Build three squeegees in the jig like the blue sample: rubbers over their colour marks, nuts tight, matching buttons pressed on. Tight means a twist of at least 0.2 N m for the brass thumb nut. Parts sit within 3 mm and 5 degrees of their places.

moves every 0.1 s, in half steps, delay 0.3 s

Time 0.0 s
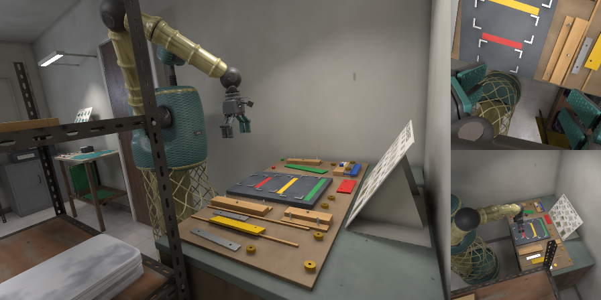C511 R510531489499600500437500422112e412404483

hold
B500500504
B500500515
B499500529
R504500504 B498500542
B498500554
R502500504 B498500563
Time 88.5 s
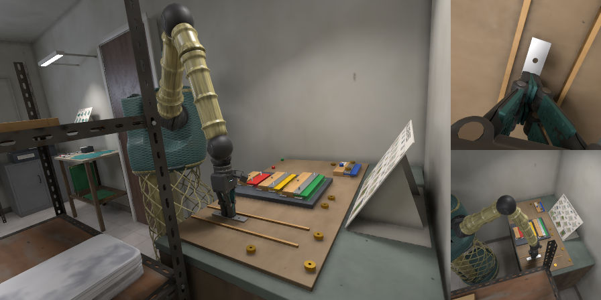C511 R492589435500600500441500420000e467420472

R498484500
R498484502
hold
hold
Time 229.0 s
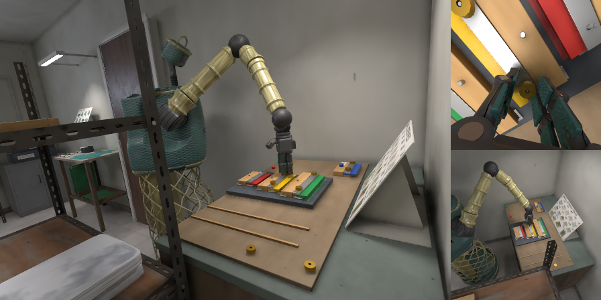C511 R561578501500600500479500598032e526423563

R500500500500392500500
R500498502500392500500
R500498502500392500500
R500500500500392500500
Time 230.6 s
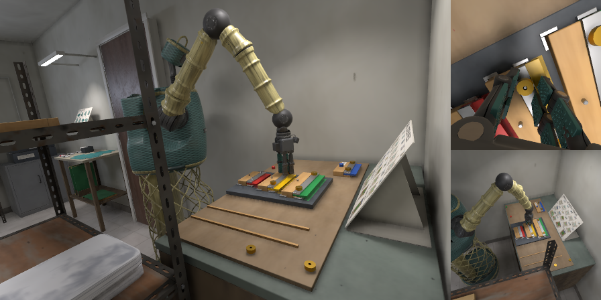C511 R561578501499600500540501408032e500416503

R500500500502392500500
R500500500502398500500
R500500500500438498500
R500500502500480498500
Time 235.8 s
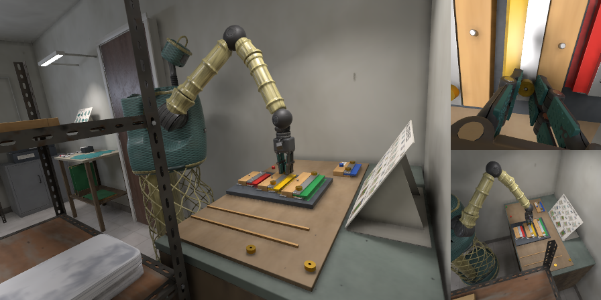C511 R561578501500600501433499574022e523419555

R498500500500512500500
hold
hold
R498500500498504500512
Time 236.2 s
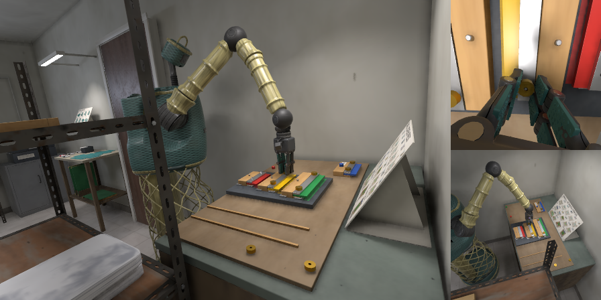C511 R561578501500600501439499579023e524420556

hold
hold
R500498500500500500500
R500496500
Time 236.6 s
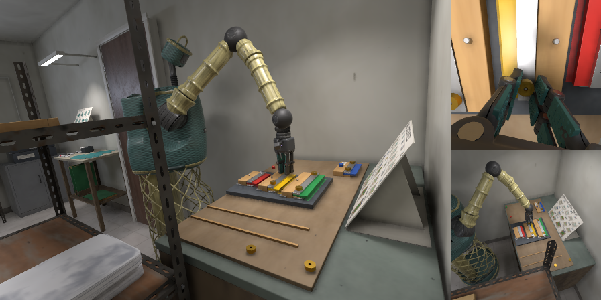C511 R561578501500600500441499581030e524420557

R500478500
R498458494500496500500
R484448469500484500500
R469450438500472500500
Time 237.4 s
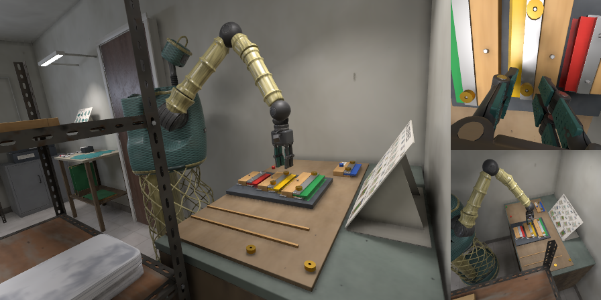C511 R557567492500600500430500571035e515412548

R449498388500448500500
R447500388500448500500
R449500386498448500500
R449500388498448500500
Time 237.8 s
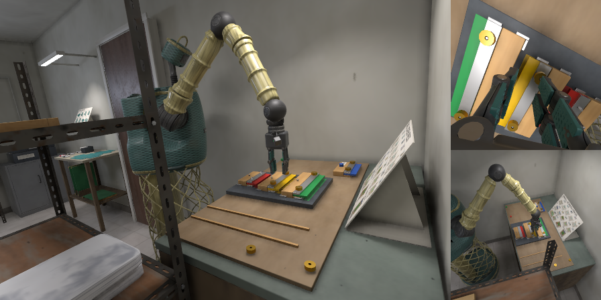C511 R545567467500600501407499538035e505410521

R449498388498448500500
R451498388498448500500
R449500388498448500500
R449500388500448500500
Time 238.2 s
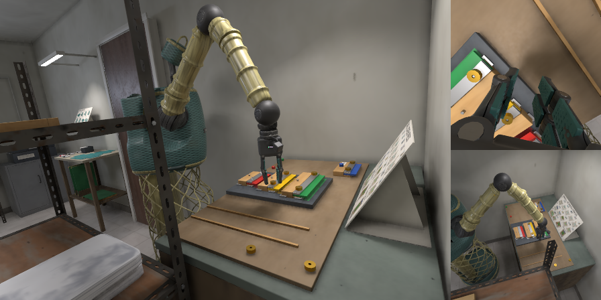C511 R533567442499600501400499499035e491412498

R449498386500448500500
R449498386498448498500
R449500390498448498500
R451502394498448500500
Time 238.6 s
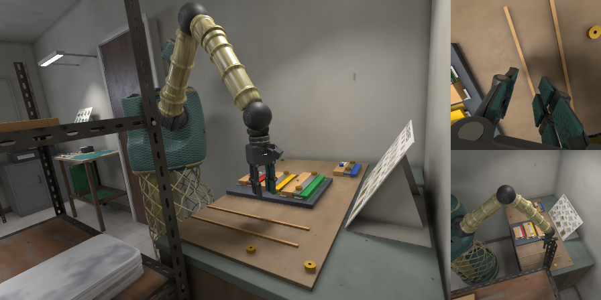C511 R521567417499600502409500459035e475418478

R459522409498458500500
R471544432498468500500
R485548463498482500500
R495538490
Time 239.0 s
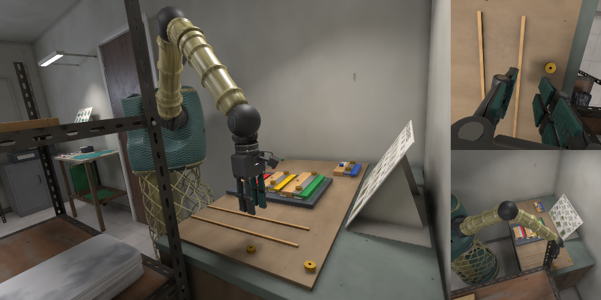C511 R510568392500600501431501427035e459428462

R500518506
hold
hold
hold
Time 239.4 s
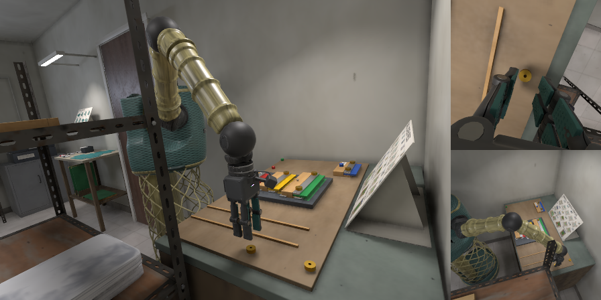C511 R506578384500600502440501420035e458434457

R503506516
R505524516
R505536512498500500500
R505540508
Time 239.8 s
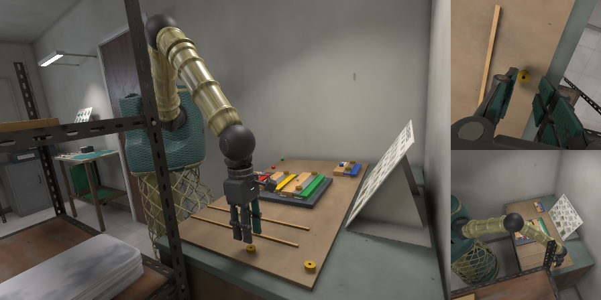C511 R506578384500600501440501420035e459431460

R502534504
R500526500
R500516500500500500500
hold
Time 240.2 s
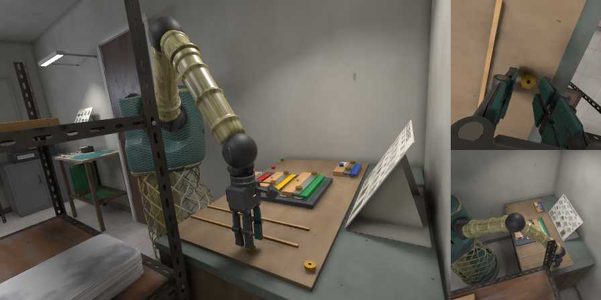C511 R507586386499600500440500420035e462436457

hold
R500506498
R500504498
R500494498
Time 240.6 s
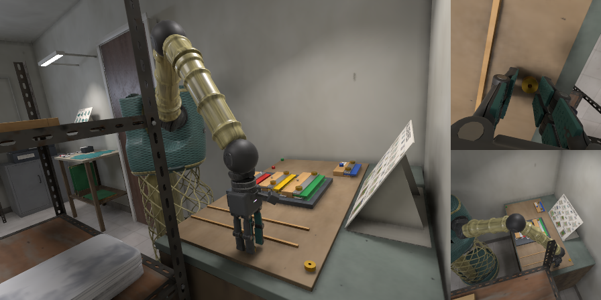C511 R507588387499600500440499420035e462438456

R498478496
R498464496
R500458498
R500462500e486484505
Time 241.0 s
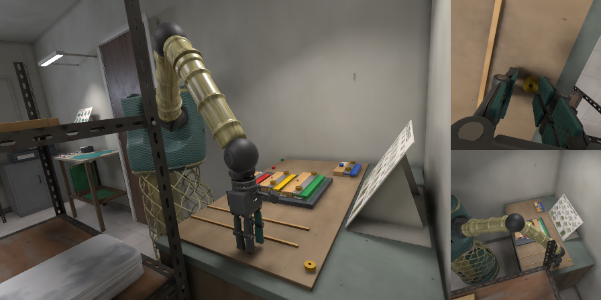C511 R507586387499600500440499420035e461438456

R500470500e488488503
Re494496500
R500494502
hold
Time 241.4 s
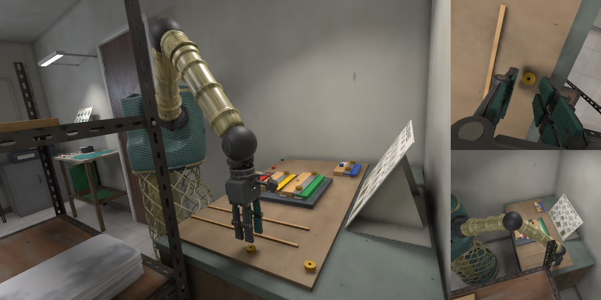C511 R507578386500600500440500420035e459434457

hold
R498514502
R498532502
R500542500
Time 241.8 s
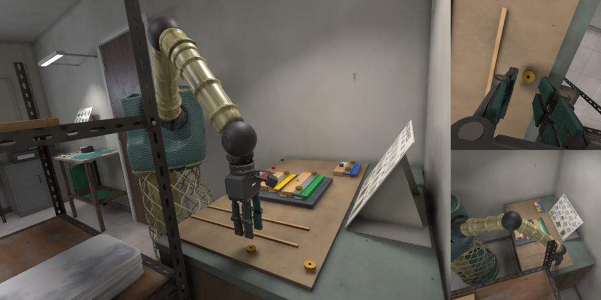C511 R507577386499600500440500420035e459434457

R500544500
R498536502
R500524502
R500510502
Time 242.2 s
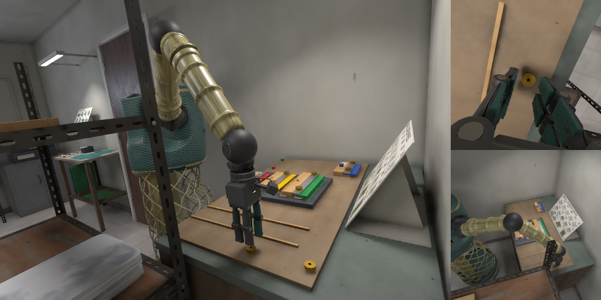C511 R507584386499600500440500420035e461439455

hold
hold
hold
hold
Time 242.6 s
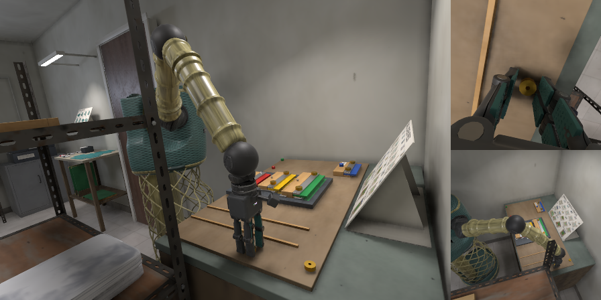C511 R507589385499600500440500420035e461441454

hold
R501494510
R501494512
R503494512
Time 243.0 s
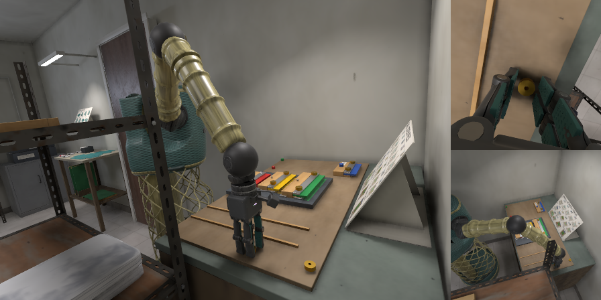C511 R507589385500600500440500420035e462439455

hold
hold
hold
hold
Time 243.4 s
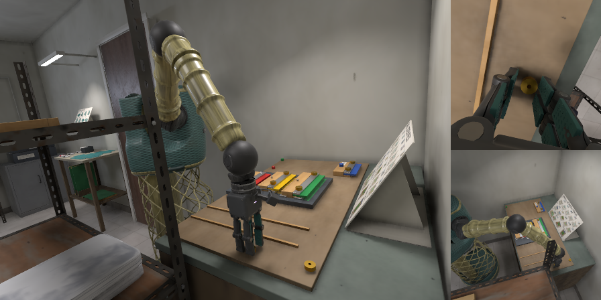C511 R507588387499600500440500420035e462437456

hold
hold
hold
R498488498
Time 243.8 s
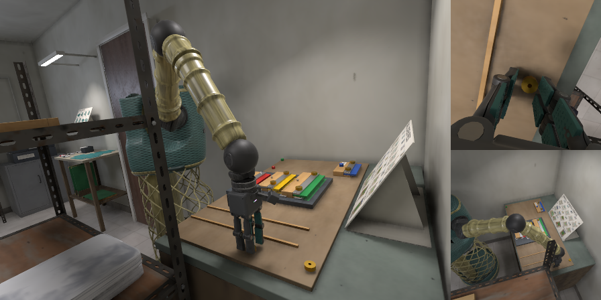C511 R507588387499600500440499420035e462438456

R498474498
R500462500
R500458500
R500462500
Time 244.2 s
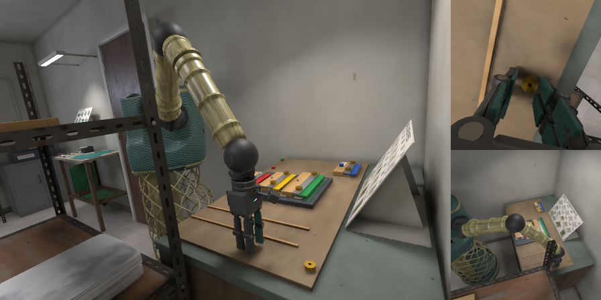C511 R507586387499600500440500420035e461437456

R500470502
hold
R500496502
hold
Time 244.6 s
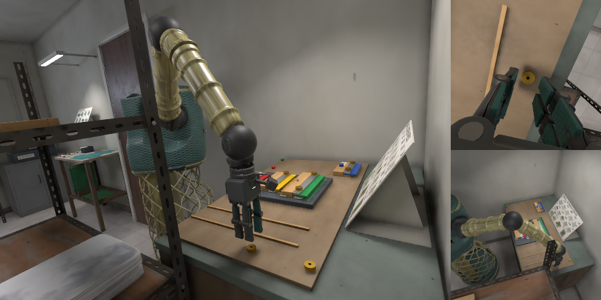C511 R507577387500600500440500420035e459433459

hold
hold
hold
R498502498
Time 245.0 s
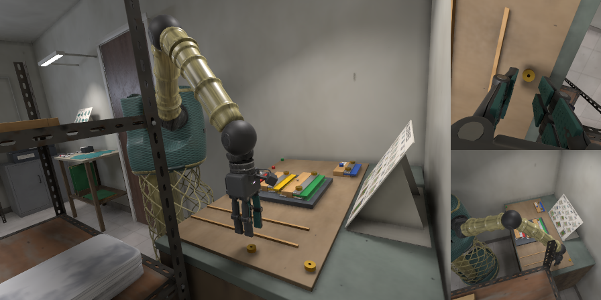C511 R507576387499600500440500420035e459433458

R498504494
R498504494
R500502496
hold
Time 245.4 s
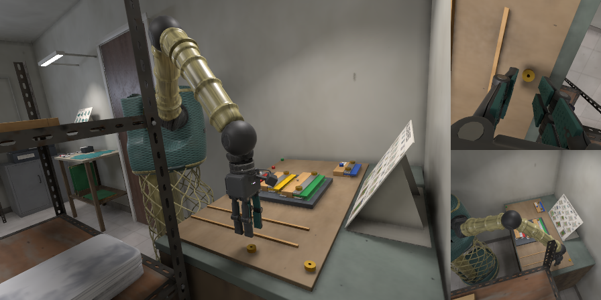C511 R507576387499600500440500420035e459434458

hold
hold
R500510506
R501528508
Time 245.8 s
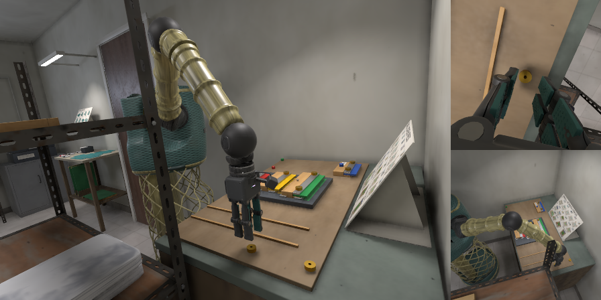C511 R507577385499600500440500420035e459434457

R501540510
R503540508
R500534506
R500524504
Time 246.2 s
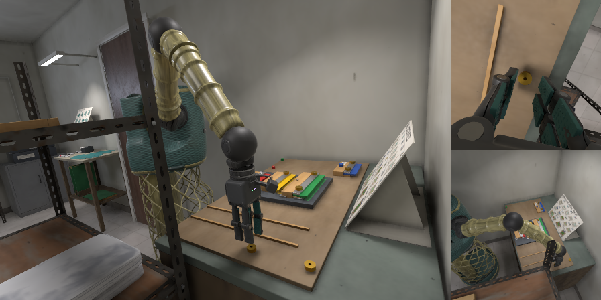C511 R507582386499600500440500420035e461437456

hold
hold
R500498504
hold
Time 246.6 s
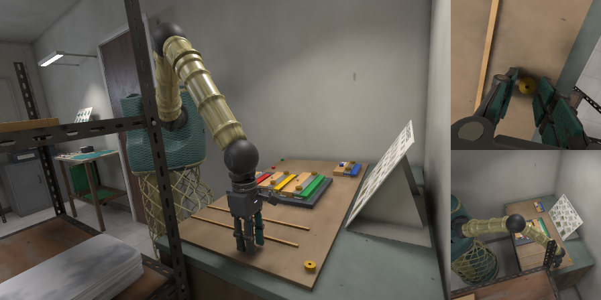C511 R507589386499600500440500420035e462440455

hold
hold
R500498506
R501496508
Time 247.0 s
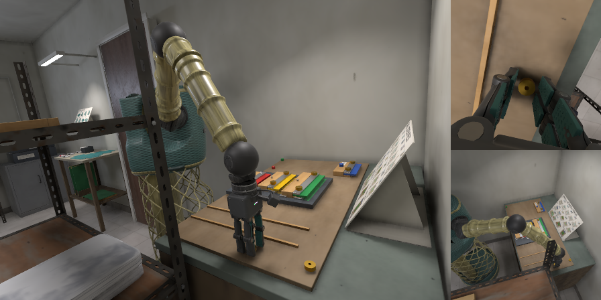C511 R507589386499600500440500420035e462439456

hold
hold
hold
hold
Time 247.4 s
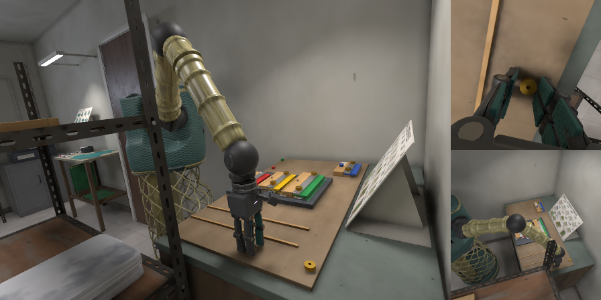C511 R507588387499600500440500420035e463438456

R500506500
R500510500
hold
hold
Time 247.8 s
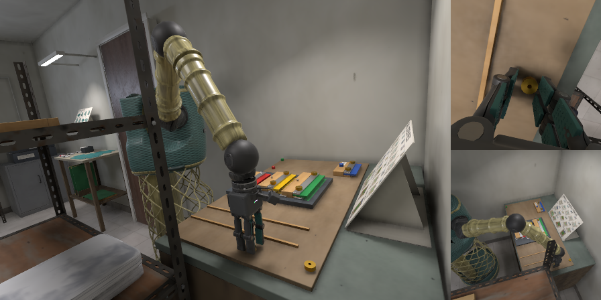C511 R508588387499600500440500420035e463439455

hold
hold
hold
R500502500
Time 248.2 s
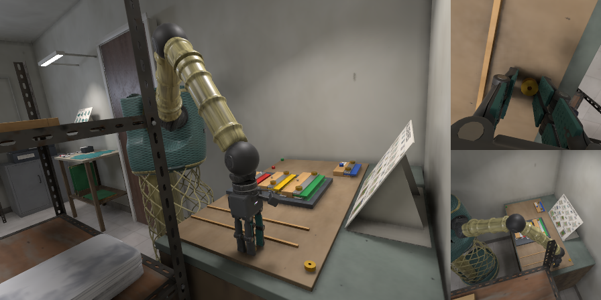C511 R508589387499600500440500420035e463441455

R498502498
hold
hold
hold
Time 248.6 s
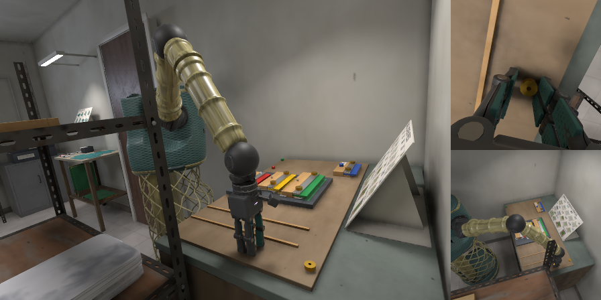C511 R507590387499600500440500420035e462441454

hold
R500496504500500500465
hold
hold
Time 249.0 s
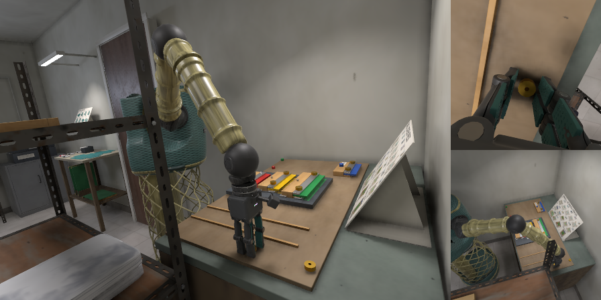C511 R507590386499600500440500420035e462441454

hold
hold
R500498504
R500488504
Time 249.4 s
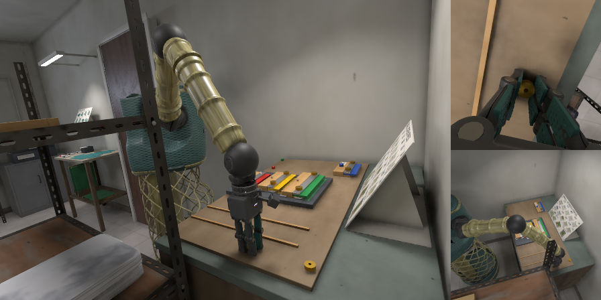C511 R507590386500600500440500420021e462440455

R500468504
R501438508e478482504
R501408516500496500500
R503404540500486500500
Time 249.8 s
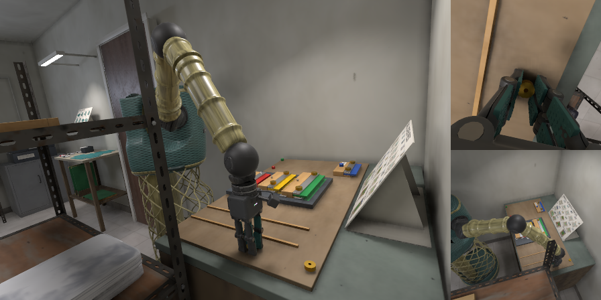C511 R507587386500600500440500420021e462438456

R511426583500470502500
R515456617498456502500
R517478633500450500500
R517492637502448500500
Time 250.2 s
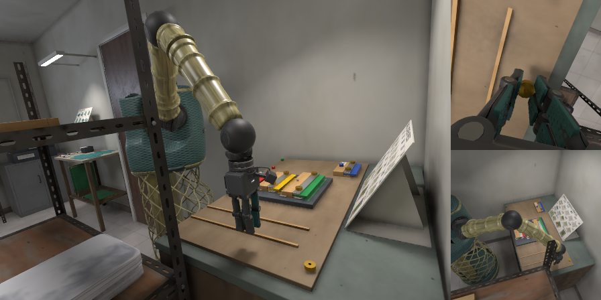C511 R508571391500600500446500416021e457422466

R517500635502446500500e484494499
R516504629502446500500e486496499
R514506625502448500500e490496503
R514508621502448500500e497492508
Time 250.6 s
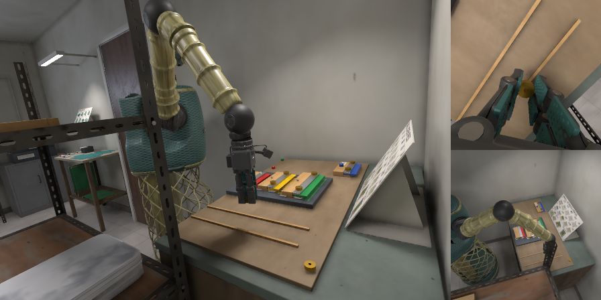C511 R511566420500600499481499402021e456412476

R513508615502448500500e505488516
R513510613504448500500
R514506623504448500500
R515498633502448500500
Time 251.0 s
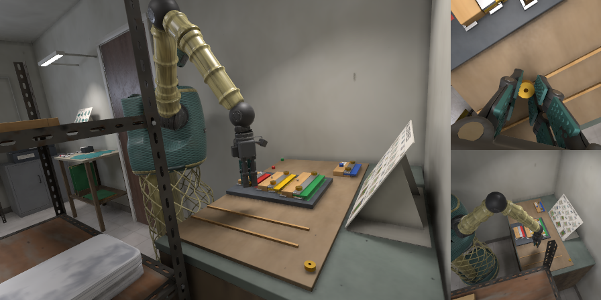C511 R515566450500600498521498402021e457407482

R515496637500448500500
R514502631500450500500
R511516613502456500500
R508532578504466500500
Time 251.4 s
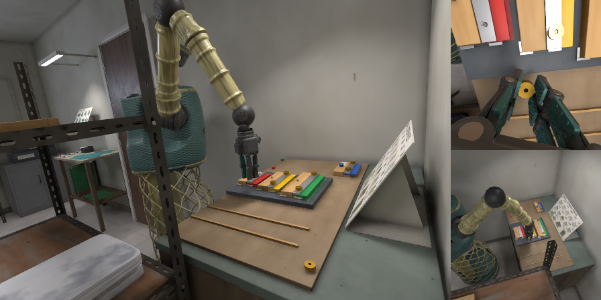C511 R519567476500600500557500418021e464402491

R505542538504482500500
R503534514
R500516506
hold
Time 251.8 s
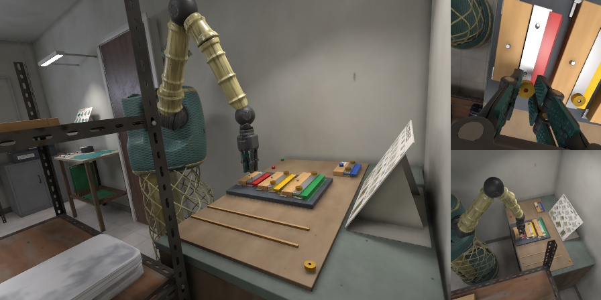C511 R521573497500600500579501439021e476403497

hold
hold
R500500498
R500500496
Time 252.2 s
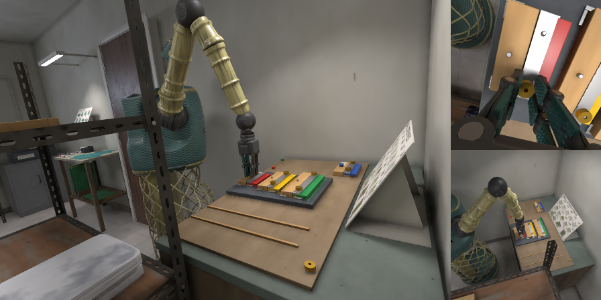C511 R521575498500600501579501439021e478405497

R500500496
R500502498
R500504500
R500504500
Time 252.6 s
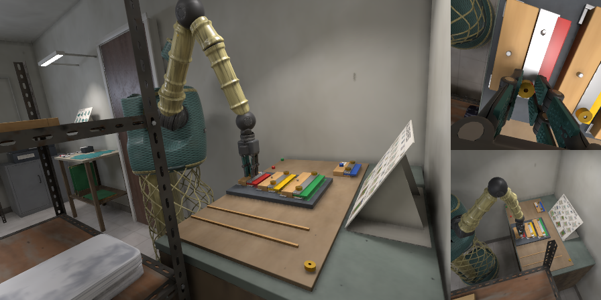C511 R521575498500600501579501439021e478405496

R500504500
R500506502
R500508502
R500508500
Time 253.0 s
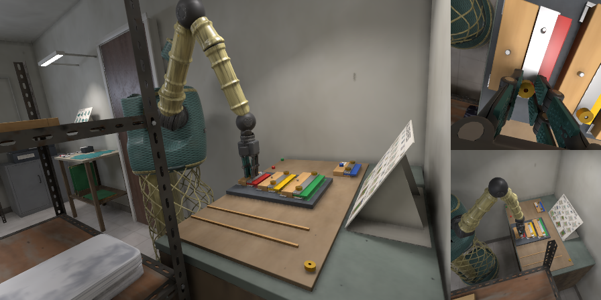C511 R521576497500600501579501439021e479406496

R500506500
hold
R500500500
hold
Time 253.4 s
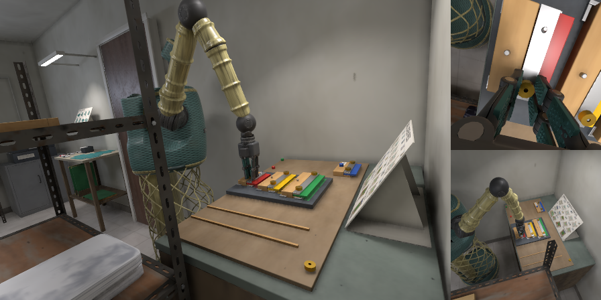C511 R521578497500600501579501439021e481406497

hold
hold
hold
hold
